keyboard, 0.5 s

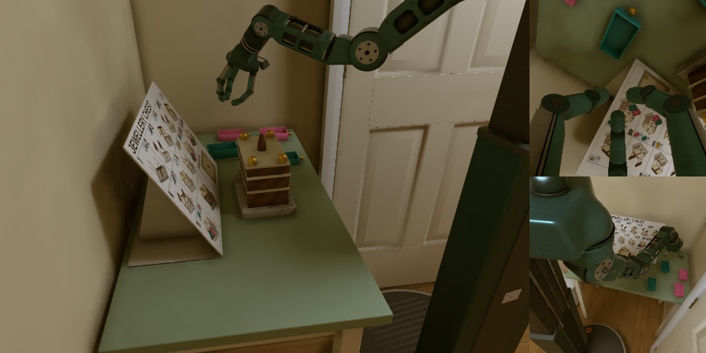R -109 336 1064, -41 90 -11, 26 0 -97, 25, tips 0 -21 152, 18 10 152, -18 10 152. Base. Camera 1331, 0 49 87, 100 1 0

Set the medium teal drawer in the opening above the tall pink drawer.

> f48
